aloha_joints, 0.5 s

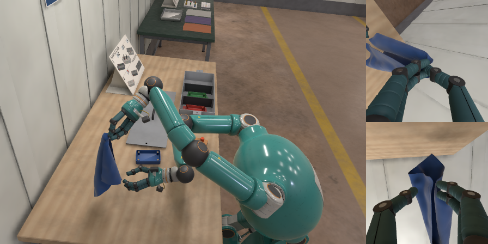R joints 126 21 -81 95 21 -100 9, 617 121 163, 97 -3 -24, 3 100 0, 36, tips 0 -27 145, 12 26 146, -12 26 146. L joints 150 31 -74 49 -131 115 79, 670 135 395, 55 61 -56, 35 44 83, 0, tips 0 2 143, 12 -3 148, -12 -3 146. Torso joints 337. Base. Camera 440 984 1087, -2 -81 -58, -100 -4 8
[2.622, 0.547, -1.298, 0.855, -2.292, 2.001, 1.373, 0.00, 0.000, 0.002, 0.143, 0.012, -0.003, 0.148, -0.012, -0.003, 0.146, 2.203, 0.371, -1.413, 1.651, 0.359, -1.744, 0.155, 0.28, 0.000, -0.027, 0.145, 0.012, 0.026, 0.146, -0.012, 0.026, 0.146, 0.337, 0.000, 0.000, 0.000]

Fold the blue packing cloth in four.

[2.622, 0.546, -1.298, 0.853, -2.292, 2.000, 1.373, 0.00, 0.000, -0.022, 0.127, 0.012, 0.022, 0.133, -0.012, 0.017, 0.134, 2.189, 0.373, -1.419, 1.593, 0.343, -1.680, 0.139, 0.30, 0.000, -0.028, 0.145, 0.012, 0.026, 0.146, -0.012, 0.027, 0.146, 0.337, 0.000, 0.000, 0.000]
